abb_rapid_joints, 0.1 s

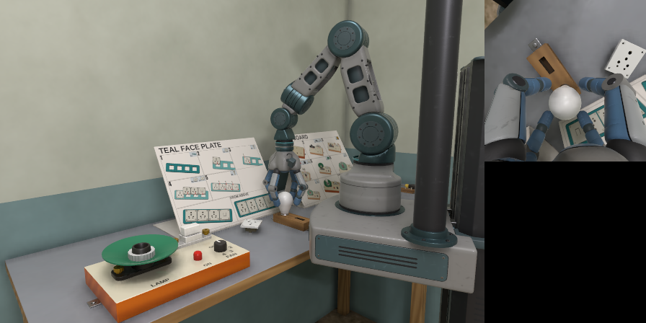R joints 87 -82 9 136 0 35 8, 341 -186 81, 0 0 -100, 98 -21 0, 70, tips 0 -44 158, 44 0 158, 0 44 158, -44 0 157. Torso joints 591. Base. Camera -25 831 374, 45 -88 -15, -89 -45 -2
MoveAbsJ [86.6,-82.1,9.2,135.6,-0.1,35.4,7.6], vmax, fine, tool0;
g_MoveTo 69.6;
Set_thumb [0.0,-44.3,157.6];
Set_index [44.4,0.0,157.9];
Set_middle [0.0,44.4,157.6];
Set_ring [-44.2,0.0,157.3];
Set_torso [591.2];
Set_base [0.0,0.0,0.0];

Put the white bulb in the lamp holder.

MoveAbsJ [86.6,-82.2,9.1,135.6,-0.1,35.4,7.5], vmax, fine, tool0;
g_MoveTo 67.3;
Set_thumb [0.0,-41.3,157.7];
Set_index [41.5,0.0,157.9];
Set_middle [0.0,41.5,157.6];
Set_ring [-41.3,0.0,157.3];
Set_base [0.1,0.0,0.0];
